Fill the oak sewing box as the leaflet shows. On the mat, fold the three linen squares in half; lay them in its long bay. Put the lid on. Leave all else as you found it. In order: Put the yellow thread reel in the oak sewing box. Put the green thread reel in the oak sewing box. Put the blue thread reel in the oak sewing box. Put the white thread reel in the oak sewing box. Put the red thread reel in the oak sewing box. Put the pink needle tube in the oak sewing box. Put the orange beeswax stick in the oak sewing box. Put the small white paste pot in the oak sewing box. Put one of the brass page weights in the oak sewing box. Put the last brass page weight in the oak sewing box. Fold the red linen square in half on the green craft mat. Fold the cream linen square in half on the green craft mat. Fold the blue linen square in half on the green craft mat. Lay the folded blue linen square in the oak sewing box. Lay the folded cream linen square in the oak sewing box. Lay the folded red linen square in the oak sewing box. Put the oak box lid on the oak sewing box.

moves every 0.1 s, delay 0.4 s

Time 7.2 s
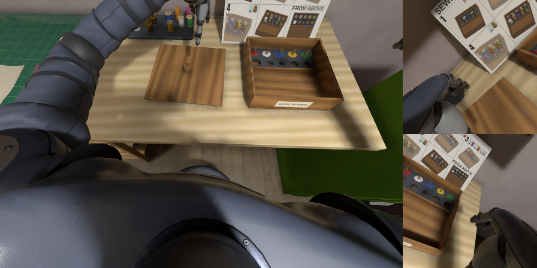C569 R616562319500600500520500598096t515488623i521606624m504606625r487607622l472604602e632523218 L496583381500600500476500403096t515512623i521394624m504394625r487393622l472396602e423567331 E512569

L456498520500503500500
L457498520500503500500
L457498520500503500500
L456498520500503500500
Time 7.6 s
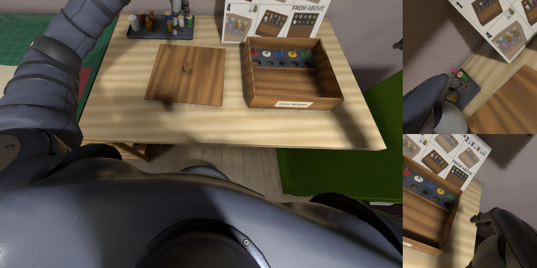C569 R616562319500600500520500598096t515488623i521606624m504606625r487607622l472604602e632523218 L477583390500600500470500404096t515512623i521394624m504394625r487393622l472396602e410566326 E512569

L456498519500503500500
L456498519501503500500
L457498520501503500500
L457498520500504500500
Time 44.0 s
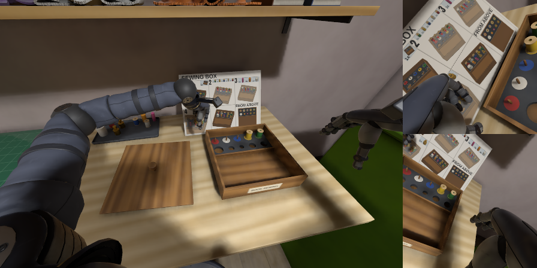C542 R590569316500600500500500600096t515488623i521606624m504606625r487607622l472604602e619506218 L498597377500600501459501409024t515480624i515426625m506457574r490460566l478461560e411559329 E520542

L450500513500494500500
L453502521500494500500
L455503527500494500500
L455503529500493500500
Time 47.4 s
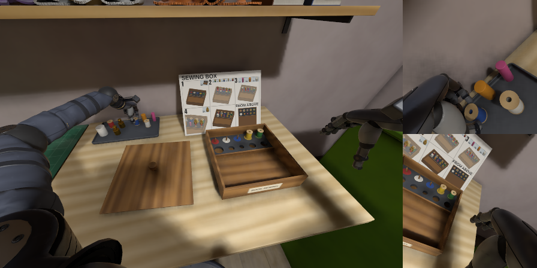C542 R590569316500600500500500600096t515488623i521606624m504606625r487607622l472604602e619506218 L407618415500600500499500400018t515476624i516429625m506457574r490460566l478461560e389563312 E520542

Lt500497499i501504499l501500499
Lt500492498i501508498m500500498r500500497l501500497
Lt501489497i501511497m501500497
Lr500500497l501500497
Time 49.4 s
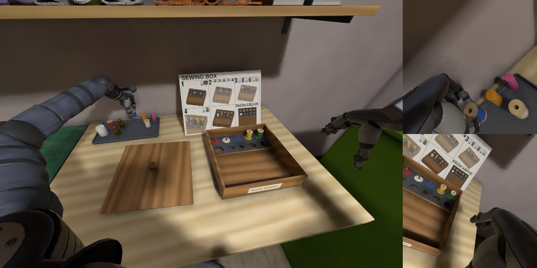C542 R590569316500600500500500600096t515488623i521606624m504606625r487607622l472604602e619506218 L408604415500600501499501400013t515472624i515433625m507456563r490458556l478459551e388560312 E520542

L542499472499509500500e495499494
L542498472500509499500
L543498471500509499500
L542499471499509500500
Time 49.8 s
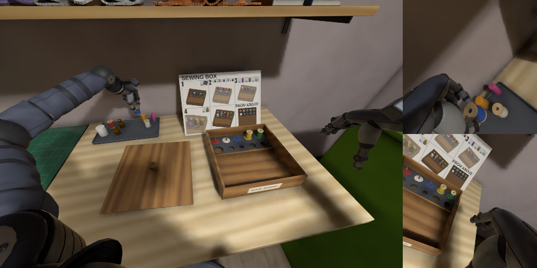C542 R590569316500600499500501600096t515488623i521606624m504606625r487607622l472604602e619506218 L423595404500600501489501401013t515472624i515433625m507455563r490458556l478459551e384557308 E520542

L542499472499509500500
L542499472499509500500
L542499471499509500500
L543499472500509500500
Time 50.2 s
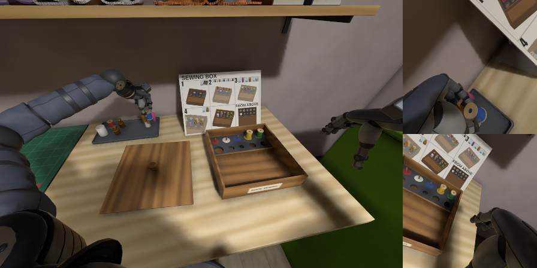C542 R590569316500600500500500600096t515488623i521606624m504606625r487607622l472604602e619506218 L438595393500600501477501403013t515472624i515433625m507455563r490458556l478459551e383556306 E520542

L543499475500509500500e511498513
L546499483499509499500e518497519
L549500492499509499500
L551501499500509500500
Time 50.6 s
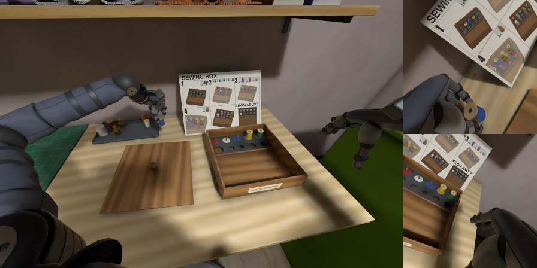C542 R590569316500600499500501600096t515488623i521606624m504606625r487607622l472604602e619506218 L456594381500600500465500406013t515472624i515433625m507455563r490458556l478459551e385557309 E520542

L550501503500509500500
L550500505500509500500
L550500505500509500500
L551501505500509499500e539499521
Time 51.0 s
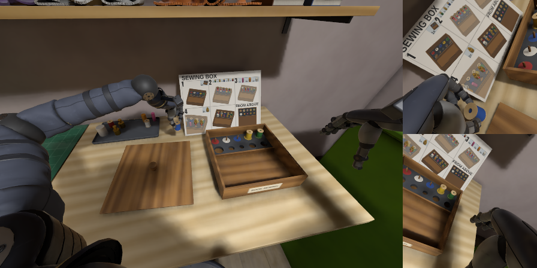C542 R590569316500600500500500600096t515488623i521606624m504606625r487607622l472604602e619506218 L479594373500600500451500413013t515472624i515433625m507455563r490458556l478459551e396557320 E520542

L551501504500509499500e539499518
L550500504501508500500e541500516
L550501504501508500500e543500514
L549501505500509500500e543500511
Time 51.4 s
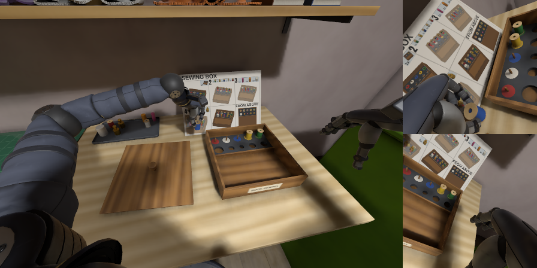C542 R590569316500600500500500600096t515488623i521606624m504606625r487607622l472604602e619506218 L498594375499600500441499419013t515472624i515433625m507455563r490458556l478459551e408558328 E520542

L548500505500509499500e542501508
L545500504501508499500e542501506
L540503503501507499500e536502503
L529511502501505500500e527505501
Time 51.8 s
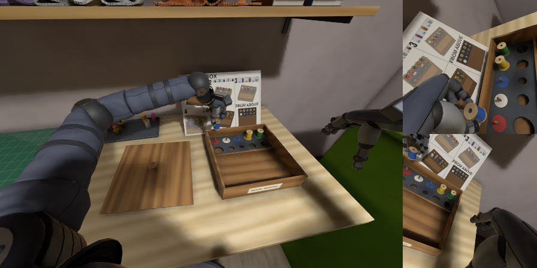C542 R590570315500600500500500600096t515488623i521606624m504606625r487607622l472604602e619506218 L522595377499600500430499429013t515472624i515433625m507455563r490458556l478459551e432558336 E520542

L517517502e516507500
L507520501500501499500
L501518500
L499513500
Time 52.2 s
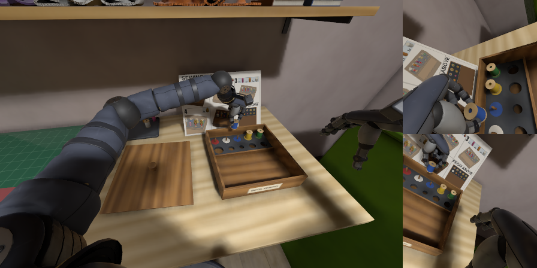C542 R590570315500600499500501600096t515488623i521606624m504606625r487607622l472604602e619506218 L539596378500600500423500437013t515472624i515433625m507455563r490458556l478459551e445558337 E520542

L500509500
L500505500
hold
hold
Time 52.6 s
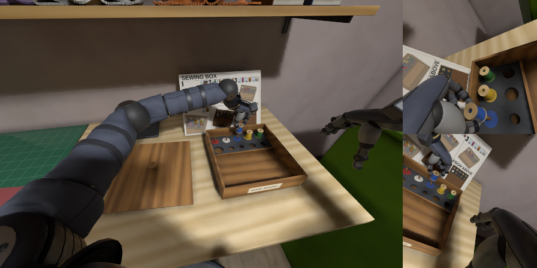C542 R590569315500600500500500600096t515488623i521606624m504606625r487607622l472604602e619506218 L544603379500600500421500439013t515472624i515433625m507455563r490458556l478459551e449561337 E520542

L499500499
L499501497
L499503498
L500504499
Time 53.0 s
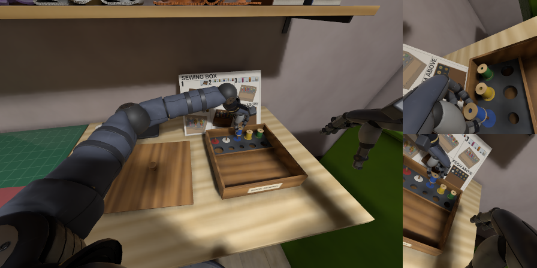C542 R590569316500600500500500600096t515488623i521606624m504606625r487607622l472604602e619506218 L544606379500600500421500439013t515472624i515433625m507455563r490458556l478459551e449563337 E520542

L500505500
L500507499
L500508499
L500508500
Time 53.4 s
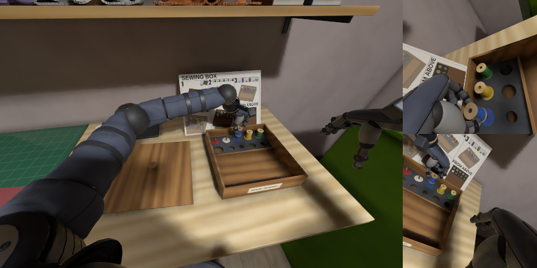C542 R590569316500600500500500600096t515488623i521606624m504606625r487607622l472604602e619506218 L543607378500600500421500439013t515472624i515433625m507455563r490458556l478459551e448563337 E520542

L500507500
L500507500
L500505500
L500504500
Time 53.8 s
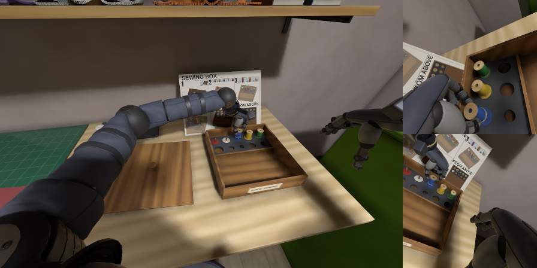C542 R590569316500600500500500600096t515488623i521606624m504606625r487607622l472604602e619506218 L543610378500600500421500439013t515472624i515433625m507455563r490458556l478459551e448565337 E520542

hold
hold
L500500500
hold
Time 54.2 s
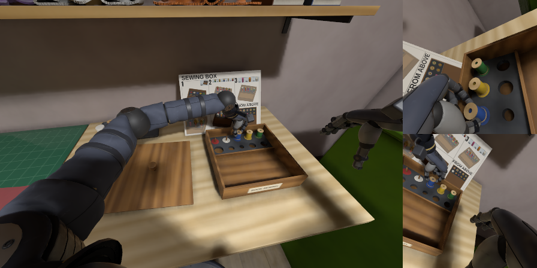C542 R590569316500600500500500600096t515488623i521606624m504606625r487607622l472604602e619506218 L543612378500600500421500439013t515472624i515433625m507455563r490458556l478459551e448566337 E520542

Lt500493498i501508498r500499500
Lt500498500i500503500
Lt500501500i500499500r500501500
Lt500502500i500498500r500501500
Lt500503500i500497500
Li500497500
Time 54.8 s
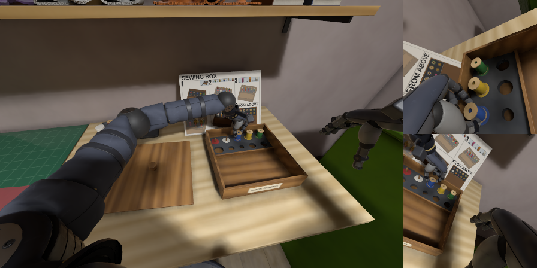C542 R590569316500600500500500600096t515488623i521606624m504606625r487607622l472604602e619506218 L544613378500600500421500439014t515472624i515433625m507455563r490458556l478459551e448566337 E520542

Lt500502500i500498500m500500502r500500501l500501501
Lt500502500m500501505r500502503l501502503
Lm500500506r500501506l501502505
Lm500500506l500500504
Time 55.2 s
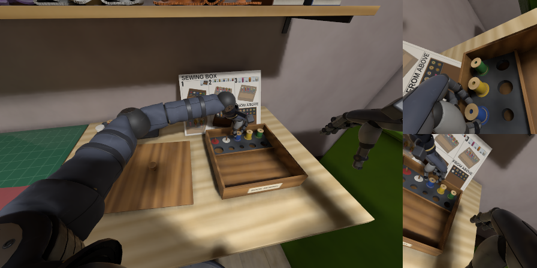C542 R590569316500600500500500600096t515488623i521606624m504606625r487607622l472604602e619506218 L544613378500600500421500439018t515475624i515430625m507455563r490458556l478459551e448566337 E520542

Lm500500506r500500503l500500502
Lm500500502r500500502l500500502
Lm500500502r500500502
L500499500m500500502r500500502
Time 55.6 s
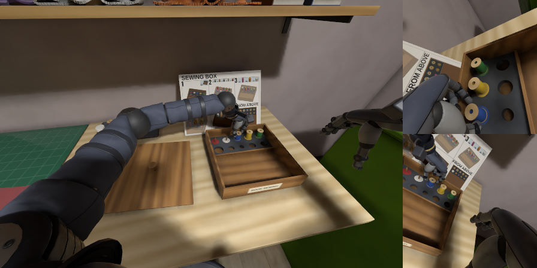C542 R590569316500600500500500600096t515488623i521606624m504606625r487607622l472604602e619506218 L544613378500600500421500439020t515477624i515429625m507456569r490460561l478461556e448566337 E520542

L500494500m500500502r500500502l501500502
L500488500m500500501r500500502
L500483500
L498479499
L491475499500498500500e491485501
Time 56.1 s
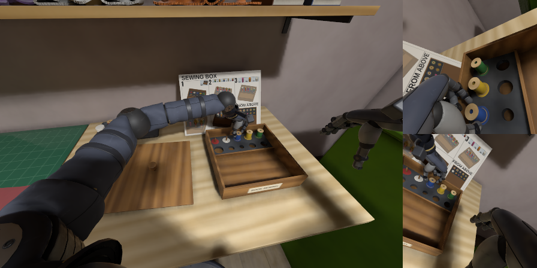C542 R590569316500600500500500600096t515488623i521606624m504606625r487607622l472604602e619506218 L544612378500600500421500439020t515477624i515429625m507456573r490460564l478461558e448566337 E520542

L481474499500497501500t501501500i500499500e484483501
L468482498500495500500
L456492497500492500500t500502500
L450497497500491500500t500501500
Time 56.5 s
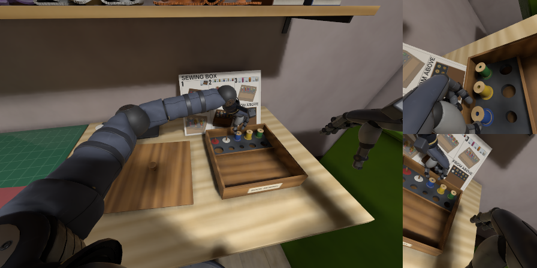C542 R590569316500600500500500600096t515488623i521606624m504606625r487607622l472604602e619506218 L543606378500600500421500439020t515477624i515429625m507456574r490460566l479461559e448564337 E520542

L449498497499491500500i500499500
L449498497499491500500e457497488
L450498497500491501500t500501500e459496486
L450498497500492501500e459498483
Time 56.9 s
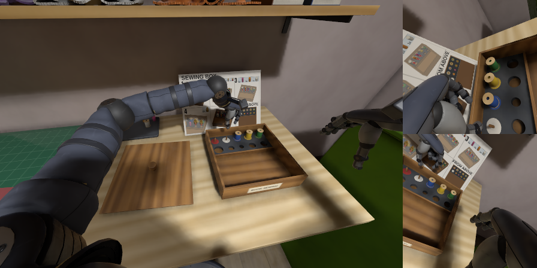C542 R590569316500600500500500600096t515488623i521606624m504606625r487607622l472604602e619506218 L528598377500600501427501431022t515479624i515428625m507456574r490460566l479461559e431559336 E520542

L449498497499492500500e461499481
L449498497499491500500e462496479
L449499497500491501500t500501500i500499500
L450498497500491501500
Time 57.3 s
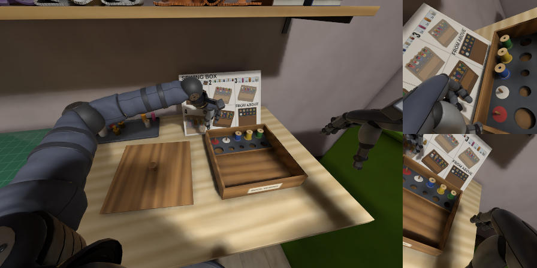C542 R590569316500600500500500600096t515488623i521606624m504606625r487607622l472604602e619506218 L506598376500600501437501422023t515479624i515427625m507456574r490460566l479461559e412559330 E520542

L450498499499491500500
L451499506499491500500
L453500514500490501500
L456502523500489501500
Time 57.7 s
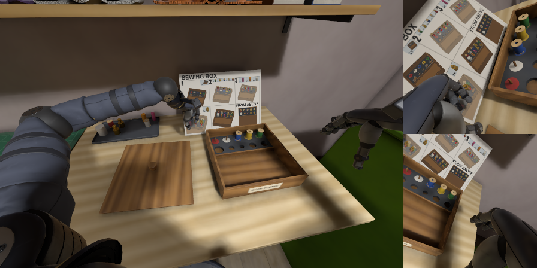C542 R590569315500600500500500600096t515488623i521606624m504606625r487607622l472604602e619506218 L484596375500600501448501415024t515480624i515426625m507456574r490460566l479461559e396557319 E520542

L459503529500488500500
L461504531500488500500e496497496
L460503532500488500500
L460502532500489500500
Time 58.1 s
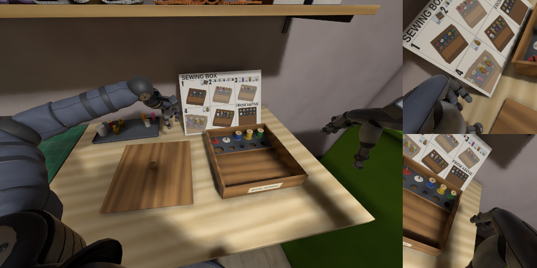C542 R590569316500600500500500600096t515488623i521606624m504606625r487607622l472604602e619506218 L466596378500600500459500409025t515480624i515426625m507456574r490460566l479461559e388557312 E520542

L461504531500489501500
L462503531501489501500
L463504530501489500500
L468510525501490500500
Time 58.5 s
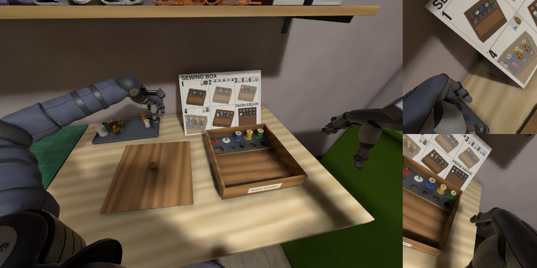C542 R590569316500600500500500600096t515488623i521606624m504606625r487607622l472604602e619506218 L448598391500600500476500403025t515480624i515426625m507456574r490460566l479461559e386557310 E520542

L475517519501492501500
L485523511501495501500
L494525505
L499523501
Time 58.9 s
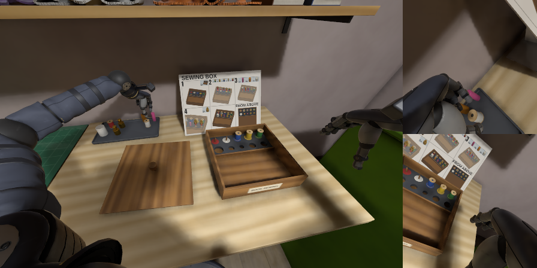C542 R590569315500600500500500600096t515488623i521606624m504606625r487607622l472604602e619506218 L431599404500600500492500400025t515480624i515426625m507456574r490460566l479461559e387558311 E520542

L500519500500500500500
L501515500
L501512500e500500499
L500510500e500499500
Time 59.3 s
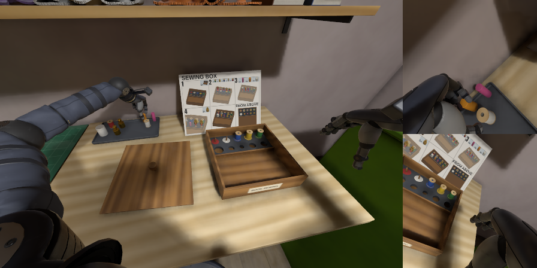C542 R590569315500600500500500600096t515488623i521606624m504606625r487607622l472604602e619506218 L424608410500600500500500400025t515480624i515426625m507456574r490460566l479461559e389561313 E520542

L500508500
L500506499
hold
hold
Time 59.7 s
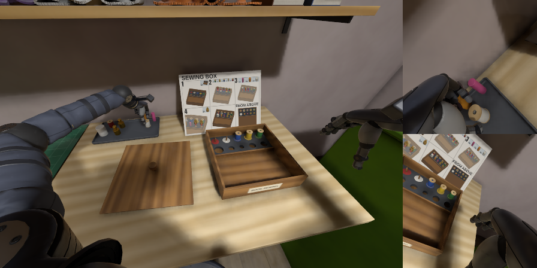C542 R590569316500600500500500600096t515488623i521606624m504606625r487607622l472604602e619506218 L424616410500600500500500400025t515480624i515426625m507456574r490460566l479461559e389562313 E520542

hold
Lt500495500i500505500
hold
Li500505500
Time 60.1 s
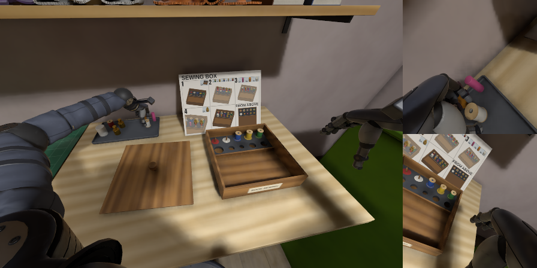C542 R590569316500600500500500600096t515488623i521606624m504606625r487607622l472604602e619506218 L424618410500600500500500400025t515480624i515426625m507456574r490460566l479461559e389562313 E520542

Lt500496500i500505500
Li500505500
Lt500497500i500505500
Lt500499500i500503499
Lt500495499i500506498m500501499r500500499l500500499
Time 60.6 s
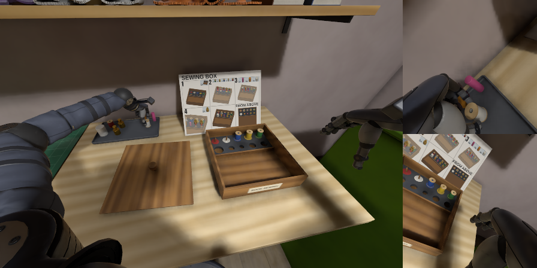C542 R590569316500600500500500600096t515488623i521606624m504606625r487607622l472604602e619506218 L424618410500600500500500400017t515475624i515431626m507456574r490460566l479461559e389562313 E520542

Lt501490497i501510497m500500497r500500497l500500497
Lt501488497i502510497
Lt501488497i502511497m500500497r500500497
Lm500500497r500500497l501499498
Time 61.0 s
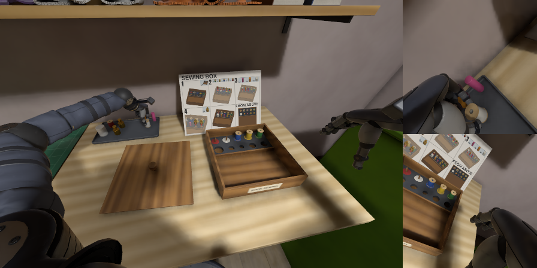C542 R590569316500600500500500600096t515488623i521606624m504606625r487607622l472604602e619506218 L424618410500600500500500400015t515475624i515434626m507456574r490460566l479461559e389562313 E520542

Lm500500497l501499498
Lm500500497r500500497l501499498
Lm500500497l500500498
L500497500m500500497r500499497l500500498
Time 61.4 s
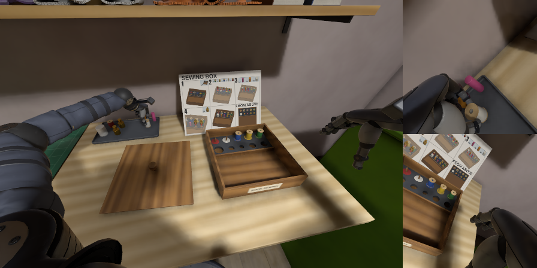C542 R590569316500600500500500600096t515488623i521606624m504606625r487607622l472604602e619506218 L424618410500600500500500400013t515473624i516435625m507456570r490460562l479461556e389562313 E520542

L500492500
L500487500m500500497r500499498l500499498
L500482500
L500476500
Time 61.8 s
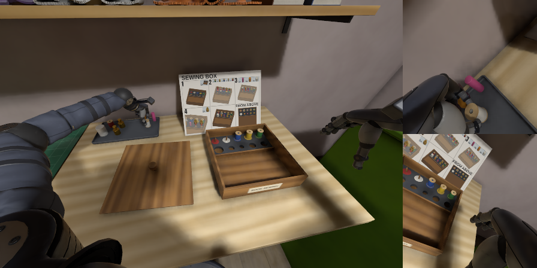C542 R590569316500600500500500600096t515488623i521606624m504606625r487607622l472604602e619506218 L424618410499600500500500400013t515473624i516435625m507456566r490460559l479460554e389562313 E520542

L500470500m500499499r500499499l500499499
L504466497500501500500
L511464491500503500500
L520472483500506500500
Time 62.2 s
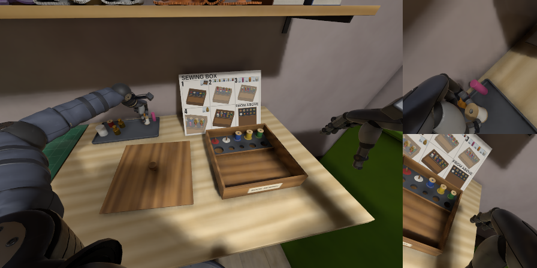C542 R590569316500600500500500600096t515488623i521606624m504606625r487607622l472604602e619506218 L424611410500600500500500400013t515473624i515435625m507456563r490459557l478459551e389561313 E520542

L529485475500509500500
L535495470500511500500
L538499469499511500500e494497494
L537499469499511499500e496495496
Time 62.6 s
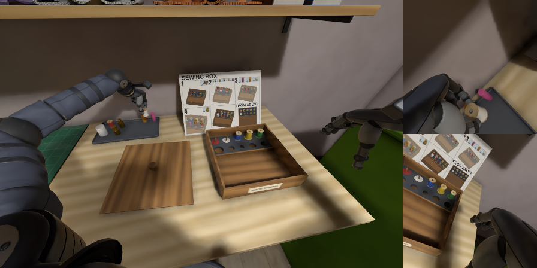C542 R590569315500600499500501600096t515488623i521606624m504606625r487607622l472604602e619506218 L428597407500600501497501400014t515473624i515435625m507455562r490458556l478458551e388558312 E520542

L537498469499511499500
L537498469499511500500
L538498469500511500500
L538498470500511499500
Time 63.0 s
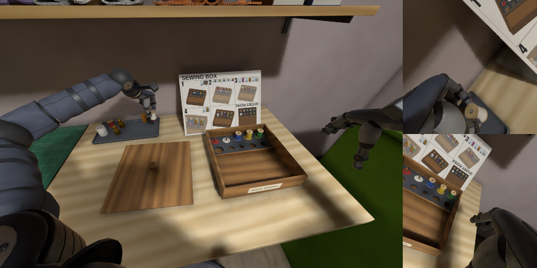C542 R590569316500600499500501600096t515488623i521606624m504606625r487607622l472604602e619506218 L444595393500600501479500402014t515473624i515435625m507455562r490458556l478458551e385556309 E520542

L539499471499511499500
L541499477499511500500
L544500487500511500500
L547501496500511500500e525498524
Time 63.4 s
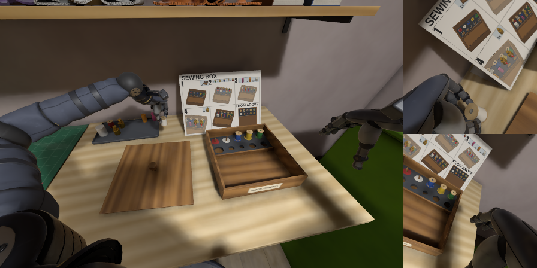C542 R590569316500600499500501600096t515488623i521606624m504606625r487607622l472604602e619506218 L458594381500600501466501406014t515473624i515435625m507455562r490458556l478458551e386556310 E520542

L548501501499511500500e531498526
L548500503500510500500
L548500504500510499500
L548501504500510499500
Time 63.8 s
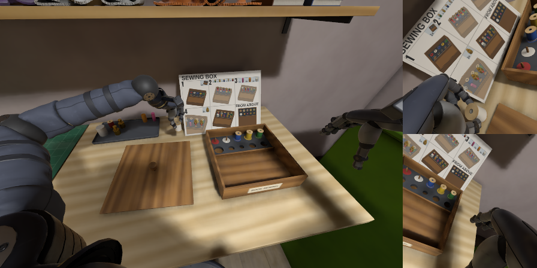C542 R590569316500600500500500600096t515488623i521606624m504606625r487607622l472604602e619506218 L479594373500600500449500414014t515473624i515435625m507455562r490458556l478458551e394557318 E520542

L548501503500511500500
L548501503501510500500
L547501503501510499500
L543501502500510499500e536498512
